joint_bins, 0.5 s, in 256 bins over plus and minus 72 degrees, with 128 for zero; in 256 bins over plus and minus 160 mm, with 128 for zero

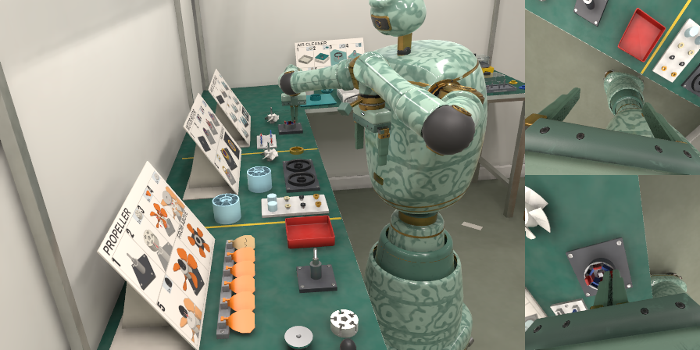R joints 83 46 103 68 -47 -103 23, 171 -754 53, 0 0 -100, -96 28 0, 4. L joints 112 53 -73 144 -107 123 -129, 291 192 260, 0 0 -100, 0 -100 0, 110. Torso joints 279. Base. Camera 822 1161 716, -22 -88 -42, -96 27 -7

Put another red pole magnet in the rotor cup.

130 128 127 129 127 127 129 43 128 128 128 128 128 128 128 255 128 128 128 128
